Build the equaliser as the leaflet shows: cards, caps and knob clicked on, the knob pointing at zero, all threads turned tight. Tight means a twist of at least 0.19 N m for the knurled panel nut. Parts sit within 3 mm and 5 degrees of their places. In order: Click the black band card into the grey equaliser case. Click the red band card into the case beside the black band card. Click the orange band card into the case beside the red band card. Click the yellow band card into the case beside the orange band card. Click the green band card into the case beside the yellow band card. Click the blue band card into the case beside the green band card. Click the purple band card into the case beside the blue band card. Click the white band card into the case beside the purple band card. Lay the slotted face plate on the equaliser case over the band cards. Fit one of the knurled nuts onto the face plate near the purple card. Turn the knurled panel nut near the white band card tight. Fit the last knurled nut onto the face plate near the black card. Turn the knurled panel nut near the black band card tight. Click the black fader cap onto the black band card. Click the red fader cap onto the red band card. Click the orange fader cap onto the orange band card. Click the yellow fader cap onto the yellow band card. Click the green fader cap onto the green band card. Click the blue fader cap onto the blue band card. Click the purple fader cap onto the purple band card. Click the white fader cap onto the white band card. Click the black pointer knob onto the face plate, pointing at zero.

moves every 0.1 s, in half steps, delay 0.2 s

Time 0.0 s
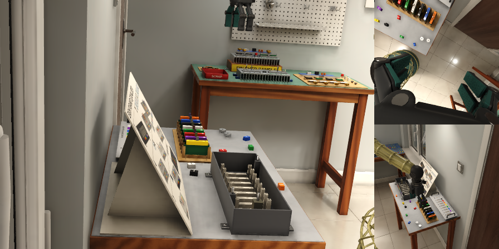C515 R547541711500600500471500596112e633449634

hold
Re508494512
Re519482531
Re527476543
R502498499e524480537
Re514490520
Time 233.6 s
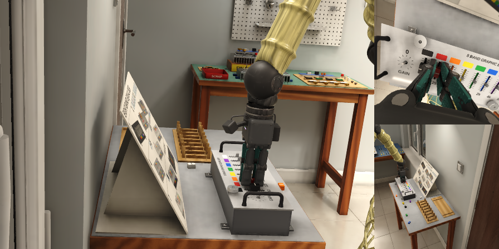C515 R545610532500600501492499600014e597452573

hold
hold
hold
hold
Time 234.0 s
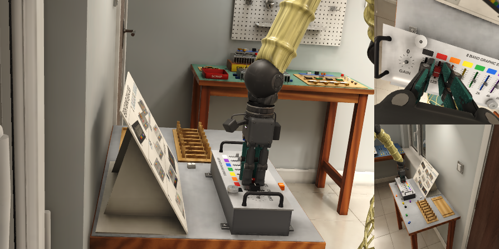C515 R545609532500600500492499600020e597451573

hold
hold
R501500502
hold
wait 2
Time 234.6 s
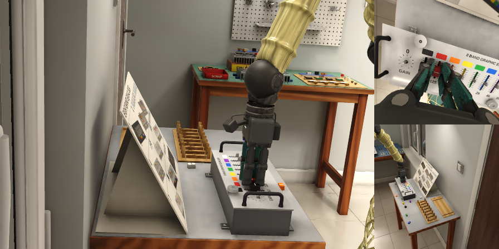C515 R545610533500600500492499600021e597451573

R504478503500496500500
R509456509500488500517
R522452527500468500500
R535466546500444500500
R548486564500422500500
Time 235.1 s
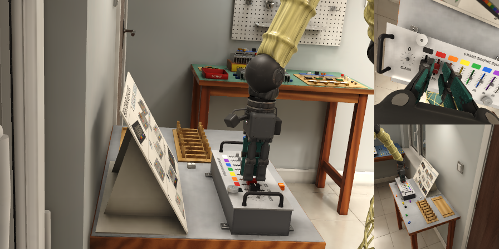C515 R545605534500600500488499599021e598448576

R555502576500406500500
R561508582500398500500
R560508580500398500500e468482583
R558510577502402499500e473486575
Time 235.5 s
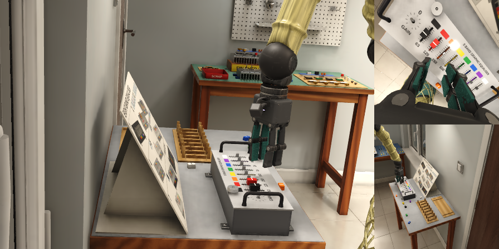C515 R555601547499600500437500578037e595439592

R553516570502412499500e479494554
R540534552500436500500e478510515
R526554532500460500500e476526476
R511558515502480499500e478534457
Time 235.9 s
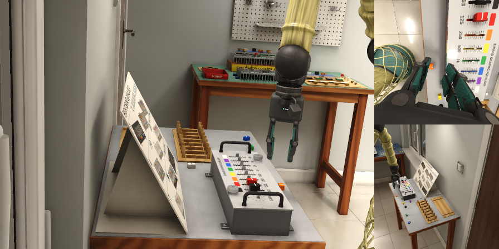C515 R567604564500600500401500515037e590436608

R504548505e483530459
R501524502e491518476
Re498504490
hold
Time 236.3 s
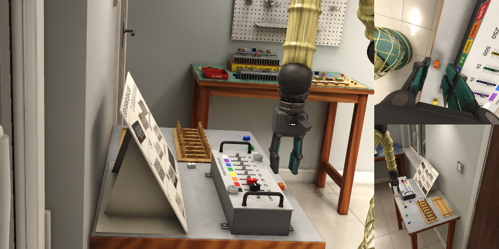C515 R570615569500600500400500495038e585442601

hold
hold
R499516498500504500490
R501530497500508500500
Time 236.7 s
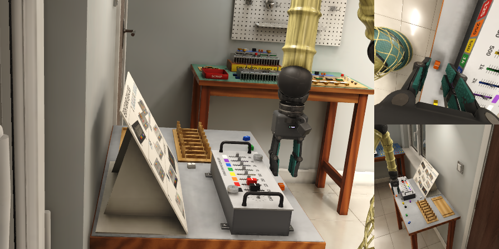C515 R570616569500600500400500496037e585443600

R501538497
R499536498
R501532502
R501524502
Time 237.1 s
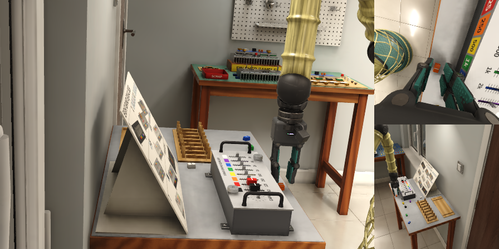C515 R570622568500600500400500499027e583447594

R500512500
hold
hold
R500500500500500500472
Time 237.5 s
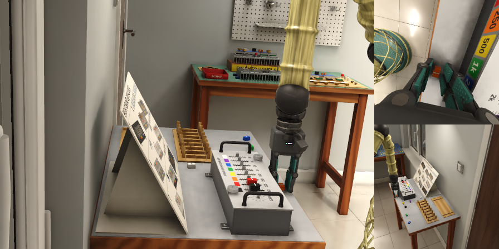C515 R570627569500600500400500499027e582451589

hold
hold
hold
hold
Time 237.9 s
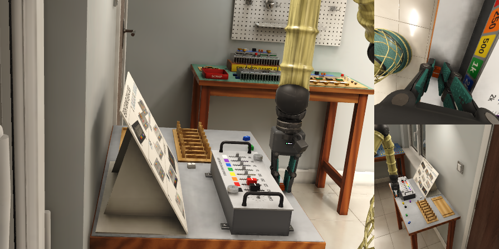C515 R570627569500600500400500499013e582451589

hold
R502476499
R502450499
R499426498500502500500
R496414495500510500500
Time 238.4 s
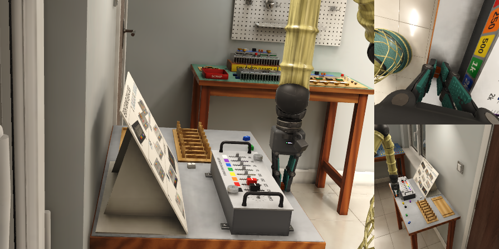C515 R570625569500600500400500499013e582450591

R483430483498528496500e512460572
R470456470497550495500e494486549
R456480454494574492500e486504518
R447490443490590494500e489510494
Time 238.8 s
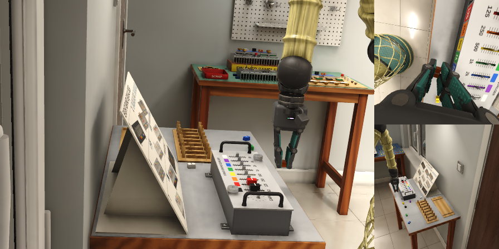C515 R569609567500600499400500509013e587439606

R442492439489598494500e496512478
R443492440488600497500e505510464
R442494443488596499500e516508455
R447494448489588501500e524506447
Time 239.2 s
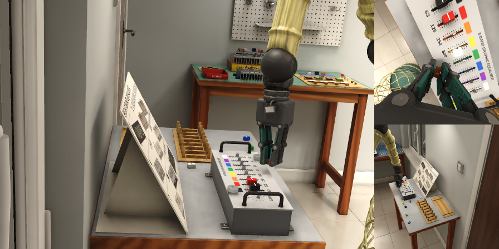C515 R558605555503600492426508567013e585440606

R461496459492568502500
R474496473493546503500
R487498486497522504500
hold
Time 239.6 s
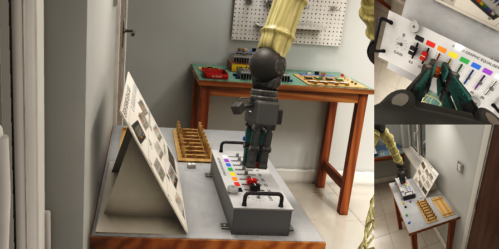C515 R547604544495599485482514597013e589442595

R500500500500500500500
hold
hold
R501508502
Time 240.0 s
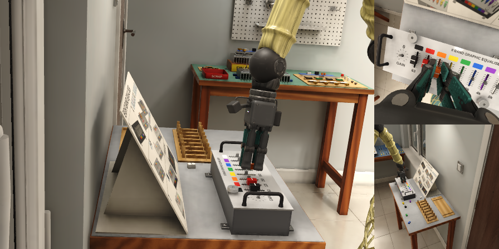C515 R545604542492598484492515599013e591442592

R501516502
R501518502
R501516502
R503512501
